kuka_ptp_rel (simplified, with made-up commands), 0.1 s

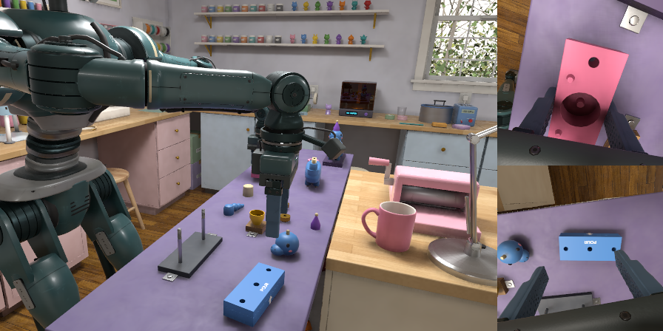R joints 86 18 -90 55 -93 87 31, 603 -139 958, 0 0 -100, 10 -100 0, 84. L joints 60 81 -86 89 86 -64 104, 377 512 831, 0 0 -100, 99 10 0, 56. Torso joints 427. Base. Camera 732 -670 1212, -31 90 -29, 94 34 3

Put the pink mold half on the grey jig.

R: PTP_REL {A1 -0.01, A2 -0.03, A3 0.00, A4 -0.08, A5 0.01, A6 0.00, A7 -0.05}
L: PTP_REL {A1 1.28, A2 0.81, A3 1.28, A4 3.31, A5 -0.52, A6 -2.74, A7 -1.37}
L: GRIP(45.8)
